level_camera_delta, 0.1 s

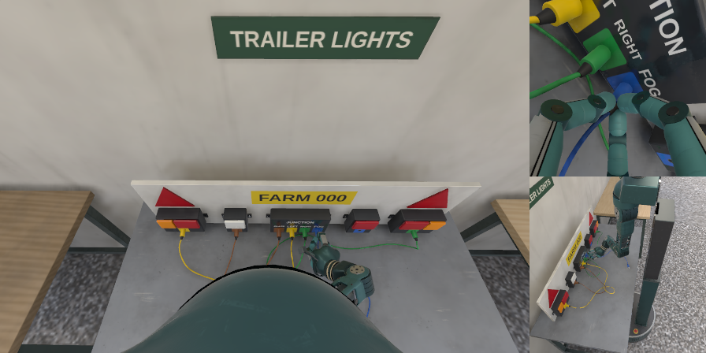R 197 835 323, 2 54 84, 87 -43 25, 6, tips 0 -12 152, 8 4 152, -11 7 153. Base. Camera 900, 0 81 58, 100 0 0

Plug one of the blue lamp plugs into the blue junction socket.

R500501499500500500502t500499500i501501500m499501500 B500500500
